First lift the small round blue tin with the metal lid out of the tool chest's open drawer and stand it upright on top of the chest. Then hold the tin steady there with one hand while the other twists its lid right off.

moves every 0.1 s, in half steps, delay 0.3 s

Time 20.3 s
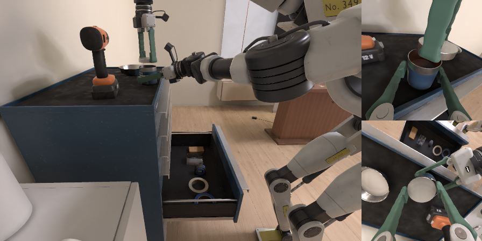C526 R463527453500600499557500418078e537442463 L460545447415529545546500589100e545514334

R498502537500536500500e499506518
R498504537500536500500e502500521
R498506537500536500500 L501500501
R498510534500538500500 L504498498
R497512533500538500500e499508516 L517492491
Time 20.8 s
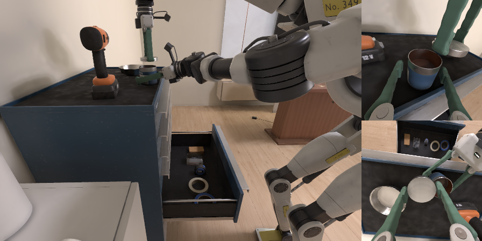C526 R462527463500600499525499403078e537444467 L459545447415529545546500589106e545514334

R498516531500536500500e499510516 L533486482
R498528531501532501500e498518520 L553478473
R500546530501528501500 L564474467
R499560518500516500500 L568466465
R498566511500506500500 L568462465
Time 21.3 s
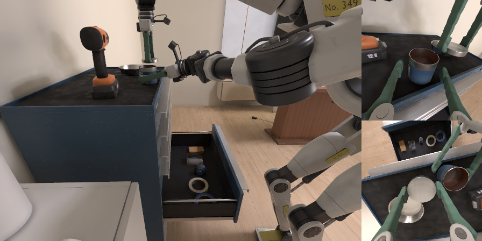C526 R462532472500600500490500400078e536447472 L467542443415529545546500589106e543515328

R500556506 L563464468
R500538503 L553468473
R499526501 L542474479
R500522500 L531480485
R500514500 L515490492
